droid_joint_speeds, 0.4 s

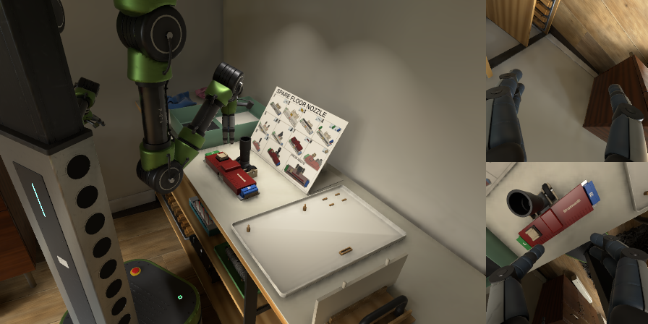R joints 14 -10 145 28 -103 148, 376 -244 994, -1 -1 -100, -84 -54 1, 69, tips 0 -44 145, 12 43 147, -12 43 147. L joints 34 -23 128 -28 -110 -35, 282 427 853, 33 35 -88, -94 6 -33, 126, tips 0 75 145, 12 -74 147, -12 -74 147. Torso joints 638. Base. Camera -496 -797 1529, 74 41 -53, 50 -86 2

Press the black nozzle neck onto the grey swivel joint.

[0.00, -0.01, 0.00, 0.00, 0.01, -0.01, 0.45, 0.000, 0.000, 0.000, 0.000, 0.000, 0.000, 0.000, 0.000, 0.000, 0.00, 0.00, 0.00, 0.00, 0.00, 0.00, 0.00, 0.000, 0.000, 0.000, 0.000, 0.000, 0.000, 0.000, 0.000, 0.000, 0.000, 0.000, 0.000, 0.000]
